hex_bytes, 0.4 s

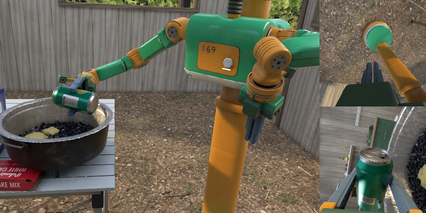R -239 308 780, -1 2 -100, -10 99 2, 64. L 235 307 605, 10 93 36, -70 -19 69, 3. Camera 508, 2 37 93, 100 -5 0

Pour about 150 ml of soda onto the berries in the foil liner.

8008008008008008004FE800800800800800800EA6
